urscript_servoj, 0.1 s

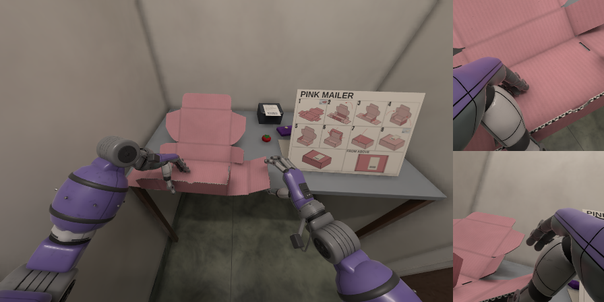R joints 17 30 -14 121 21 -5 24, 489 -113 81, 66 54 -52, 62 1 79, 74, tips 14 2 125, 21 91 125, 4 92 125, -12 92 122. L joints 46 31 -7 111 47 -88 22, 490 188 32, -20 -31 -93, -98 14 16, 92, tips 16 6 123, 21 -101 126, 4 -103 125, -13 -103 122. Torso joints 371. Base. Head 4 44. Camera 183 4 475, 72 4 -69, 6 -100 0
servoj([0.2960, 0.5319, -0.2367, 2.1126, 0.3583, -0.0827, 0.4163]) # right
rq_move(58) # right
set_thumb([0.014, 0.002, 0.125]) # right
set_index([0.021, 0.091, 0.125]) # right
set_middle([0.004, 0.092, 0.125]) # right
set_ring([-0.012, 0.092, 0.122]) # right
servoj([0.8110, 0.5374, -0.1308, 1.9456, 0.8187, -1.5422, 0.3792]) # left
rq_move(9) # left
set_thumb([0.016, 0.006, 0.123]) # left
set_index([0.021, -0.101, 0.126]) # left
set_middle([0.004, -0.103, 0.125]) # left
set_ring([-0.013, -0.103, 0.122]) # left
set_torso([0.371])
set_base([0.000, 0.000, 0.0000])
set_head([0.0613, 0.7655])

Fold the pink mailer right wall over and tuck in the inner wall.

servoj([0.3350, 0.5251, -0.2175, 2.1539, 0.4343, -0.2133, 0.4934]) # right
rq_move(62) # right
set_thumb([0.015, 0.004, 0.125]) # right
servoj([0.8256, 0.5246, -0.1493, 1.8680, 0.8342, -1.5659, 0.3778]) # left
rq_move(10) # left
set_thumb([0.016, 0.005, 0.124]) # left
set_index([0.021, -0.103, 0.125]) # left
set_middle([0.004, -0.103, 0.126]) # left
set_ring([-0.024, -0.104, 0.122]) # left
set_base([0.000, 0.000, 0.0001])
